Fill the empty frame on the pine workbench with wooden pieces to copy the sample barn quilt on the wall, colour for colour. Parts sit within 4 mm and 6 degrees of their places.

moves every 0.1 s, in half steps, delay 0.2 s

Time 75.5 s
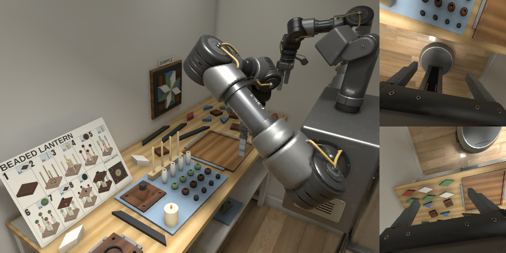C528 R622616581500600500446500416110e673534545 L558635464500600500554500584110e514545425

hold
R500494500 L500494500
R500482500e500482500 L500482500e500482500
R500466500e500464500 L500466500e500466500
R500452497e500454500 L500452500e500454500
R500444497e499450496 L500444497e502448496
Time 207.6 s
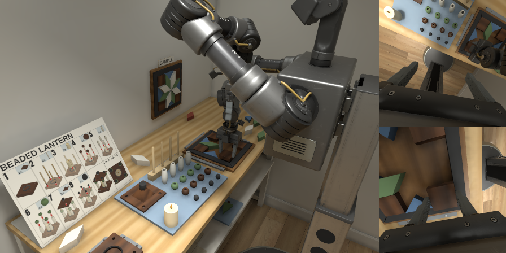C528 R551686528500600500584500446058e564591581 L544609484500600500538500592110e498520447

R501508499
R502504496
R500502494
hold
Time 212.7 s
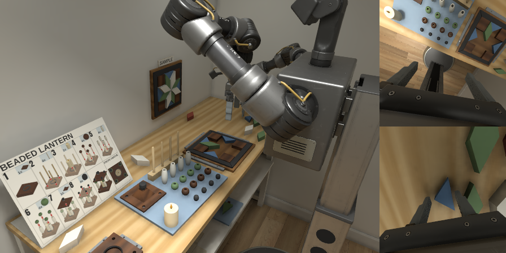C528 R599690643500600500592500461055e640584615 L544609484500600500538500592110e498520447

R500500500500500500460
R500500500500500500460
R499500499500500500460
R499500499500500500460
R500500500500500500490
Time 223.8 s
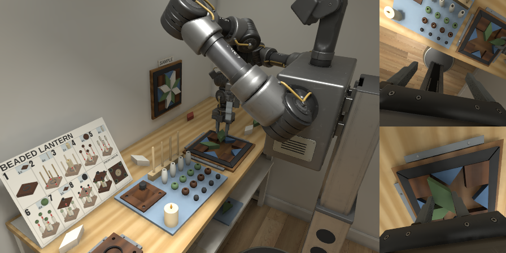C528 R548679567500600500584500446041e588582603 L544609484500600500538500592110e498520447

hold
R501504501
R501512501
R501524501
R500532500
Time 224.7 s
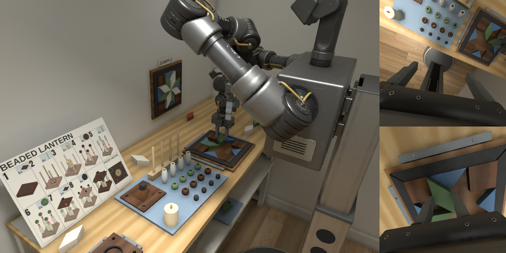C528 R548686567500600500584500446041e588587602 L544609484500600500538500592110e498520447

hold
R500502500
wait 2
R500500500500502500515
hold
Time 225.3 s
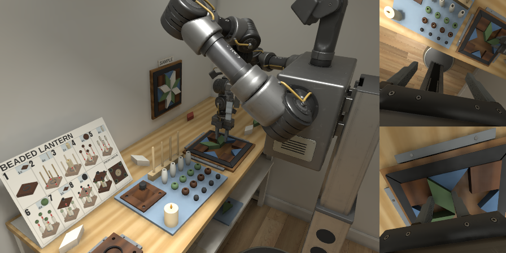C528 R548688567500600500584500446041e588588602 L544609484500600500538500592110e498520447

R500500500500500500500
hold
hold
hold
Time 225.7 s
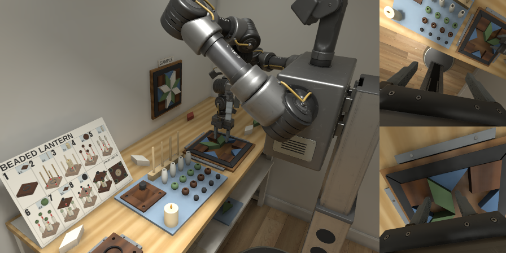C528 R548688567500600500584500445056e588588602 L544609484500600500538500592110e498520447

R503490503
R505470506
R523460522500504500500e529466520
R548466546500508500500e562468535
R571478571500510500500e593476545
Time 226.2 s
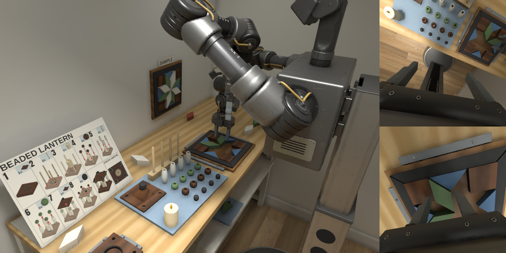C528 R550683569500600500583500445056e591585604 L544609484500600500538500592110e498520447

R586490587500512500500e611488544
R591498593500512500500e620488539
R594502593500514500500
R592500592500514500500
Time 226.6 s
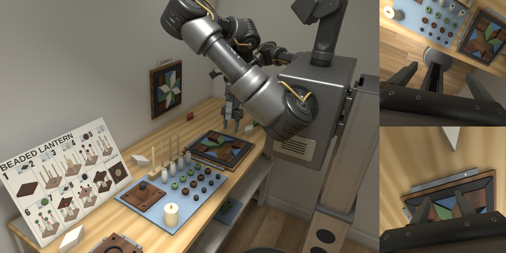C528 R566680586500600500579500438056e612581612 L544609484500600500538500592110e497520447

R592498592500514500500
R592498594500512500500
R592500594500512500500
R590500591500512500500e592492494
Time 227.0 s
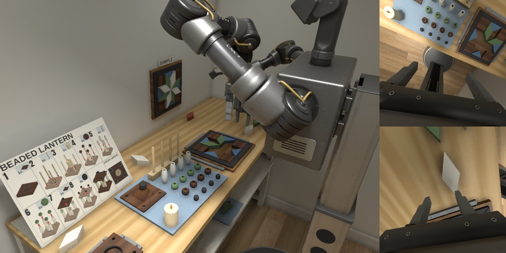C528 R586680605500600500572500431056e637580615 L544609484500600500538500592110e497520447

R586500584501512499500e580492489
R575500572501512499500e566496489
R561500561500510500500e549498491
R543500544500506500500
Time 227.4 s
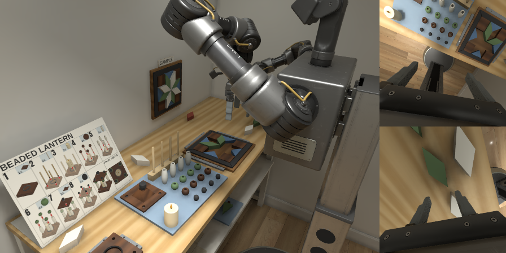C528 R603680622500600500566500425056e655579613 L544609484500600500538500592110e497520447

R527498529501504499500
R514500515
R504500504
R500500500500500500500
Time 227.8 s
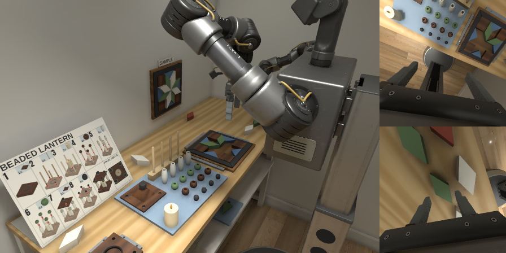C528 R610680629500600500564500423056e659579612 L544609484500600500538500592110e498520447

hold
hold
R501516499
R501532499
R501540501
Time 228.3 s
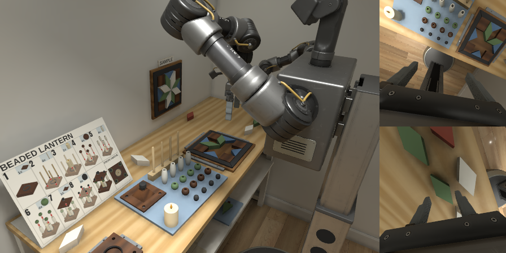C528 R610680629500600500564500423056e659579612 L544609484500600500538500592110e498520447

R500536500
R500526500
R500514500
hold
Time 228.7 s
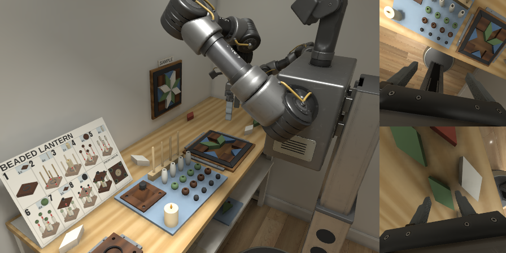C528 R610688629500600500564500423056e656582613 L544609484500600500538500592110e498520447

hold
hold
R500500500500500500460
R500500500500500500460
R500500500500500500460
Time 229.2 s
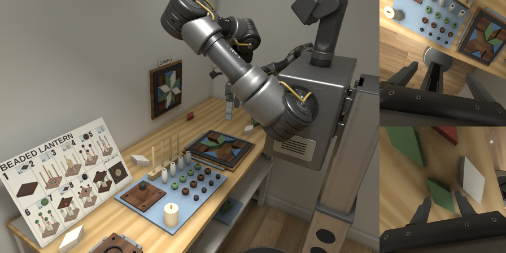C528 R610689629500600500564500423056e656582613 L544609484500600500538500592110e498520447

R499500499500500500460
R499500499500500500490
R500500500500500500490
R500488500500500500490
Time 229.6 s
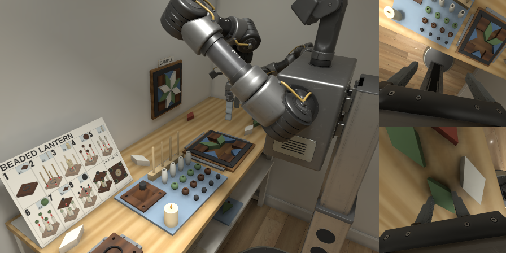C528 R610689629500600500564500423041e656582613 L544609484500600500538500592110e498520447

R500466500
R492446486500492500500
R479436462500476500500
R459446435500456500500
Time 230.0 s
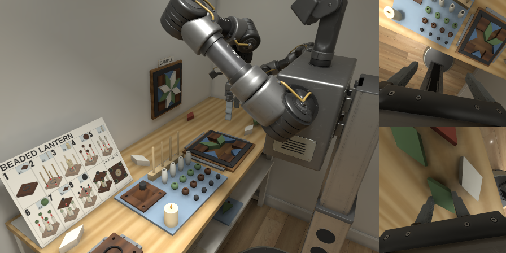C528 R610683628500600500565500424041e658580612 L544609484500600500538500592110e498520447

R441470410500438500500e461484511
R431490395499428499500
R431498392499426499500
R431500392499426499500
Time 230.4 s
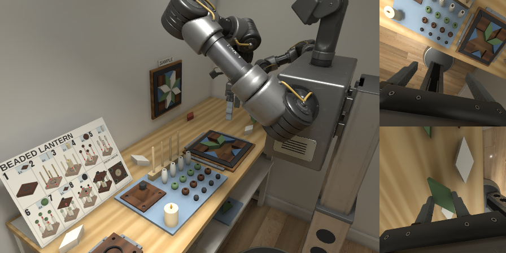C528 R599676612500600501590500456041e652577614 L544609484500600500538500592110e498520447

R431500390499426501500
R431500390499426501500e385498500
R431498390499426501500
R429498391500426500500
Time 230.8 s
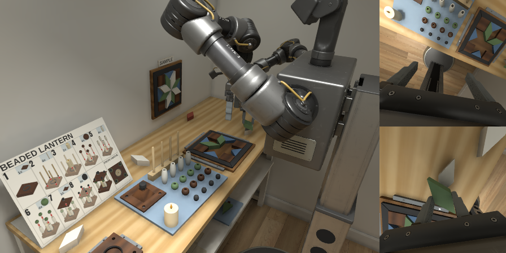C528 R585676589500600500600500507041e631578615 L544609484500600500538500592110e498520447

R429500391500426500500
R431500392500428500500e362504459
R435500397500430500500e369504449
R446500411500440500500e390502449
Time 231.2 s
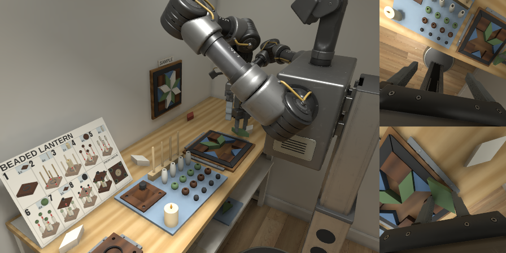C528 R570676567500600501582500557041e602579609 L544609484500600500538500592110e498520447

R455504427497452500500
R469510452497466500500
R484514477500482500500
R495514491
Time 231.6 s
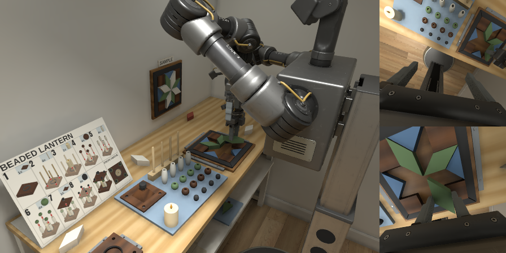C528 R560677552500600500557500582041e584580600 L544609484500600500538500592110e498520447

hold
R500502500
hold
hold
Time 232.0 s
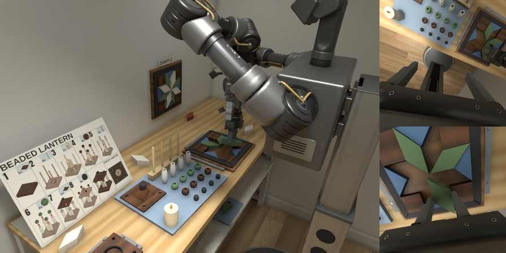C528 R560679551500600500555500584041e583582599 L544609484500600500538500592110e498520447

R500504500
R499512501
R499524501
R500532500
R501532499
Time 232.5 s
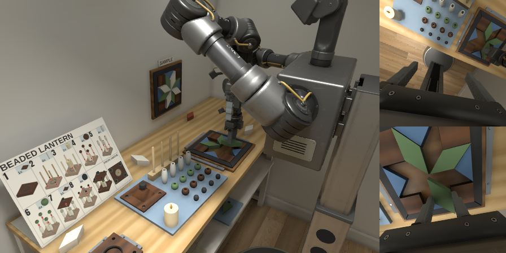C528 R559681551500600500555500584041e583584599 L544609484500600500538500592110e498520447

R500528500
R500520500
R500510500
hold
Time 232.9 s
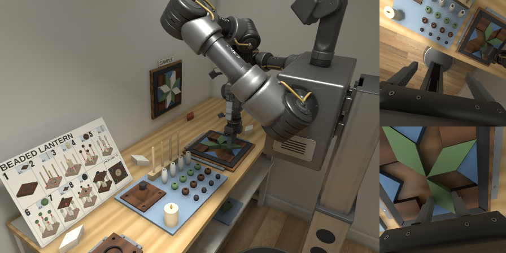C528 R559687551500600500555500584041e583589598 L544609484500600500538500592110e498520447

hold
R501500499500500500514
hold
hold
hold
